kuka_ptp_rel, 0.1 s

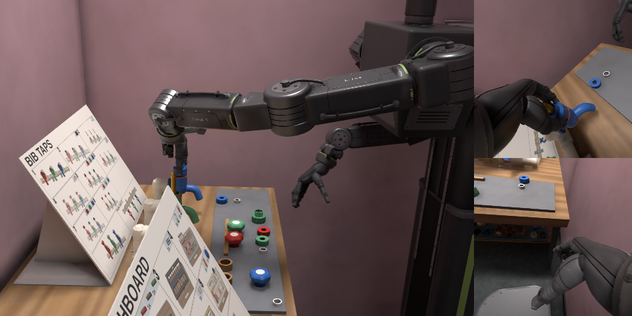R joints -54 2 10 136 24 -55 31, 207 -198 -25, -3 54 -84, 84 -44 -31, 81, tips 13 -10 103, 18 89 104, 3 90 105, -11 90 102, -24 88 86. L joints 75 -4 -81 35 107 -66 -68, 585 -90 126, 0 1 -100, 12 99 1, 27, tips 16 -19 105, 21 -58 106, 5 -59 105, -8 -35 48, -18 -34 43. Torso joints 759. Camera 574 1099 570, -11 -94 -33, -99 10 3

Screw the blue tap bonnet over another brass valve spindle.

L: PTP_REL {A1 -0.10, A2 2.58, A3 -1.29, A4 5.45, A5 -1.12, A6 3.47, A7 6.59}
L: GRIP(26.2)
L: SET_thumb({thumb_x 0.9, thumb_y 6.3, thumb_z 1.1})
L: SET_index({index_x 0.3, index_y -3.6, index_z 0.5})
L: SET_middle({middle_x 0.0, middle_y -3.0, middle_z 0.4})
L: SET_ring({ring_x 0.2, ring_y 1.1, ring_z 0.2})
L: SET_little({little_x -0.3, little_y 1.1, little_z 0.0})
